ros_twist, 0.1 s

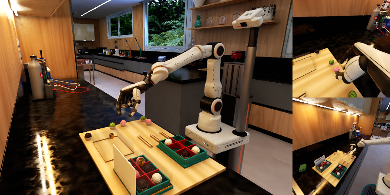R 685 16 79, 40 34 -85, 69 -73 3, 21, tips 22 37 176, 22 97 178, 9 61 105, -14 57 94, -30 55 85. Camera 1005 894 425, -43 -86 -27, -89 45 0

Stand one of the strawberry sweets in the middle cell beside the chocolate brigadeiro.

twist: {linear: {x: 0.039, y: 0.017, z: -0.085}, angular: {x: 0.00, y: 0.00, z: 0.00}}
gripper: {position: 0.021}
thumb: {thumb_x: 0.000, thumb_y: 0.000, thumb_z: 0.000}
index: {index_x: 0.000, index_y: 0.000, index_z: 0.000}
middle: {middle_x: 0.000, middle_y: 0.000, middle_z: 0.000}
ring: {ring_x: 0.000, ring_y: 0.000, ring_z: 0.000}
little: {little_x: 0.000, little_y: 0.000, little_z: 0.000}
